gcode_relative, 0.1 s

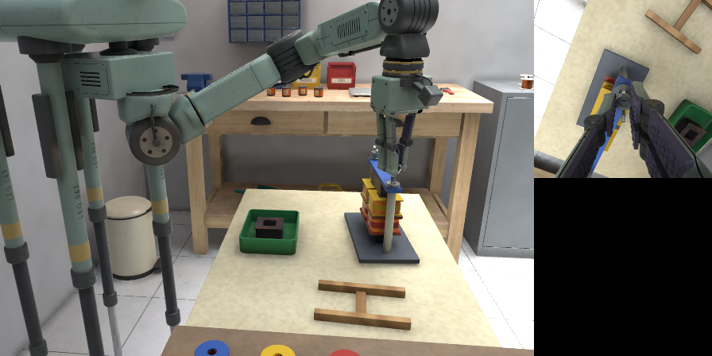R 753 9 189, 0 0 -100, -67 -74 0, 15. Base. Camera 886 -757 429, -42 84 -33, 90 44 -1

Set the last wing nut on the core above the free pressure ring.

G91 G1 X0.5 Y0.4 Z-1.5 A0.0 B0.0 C0.0 S8.1
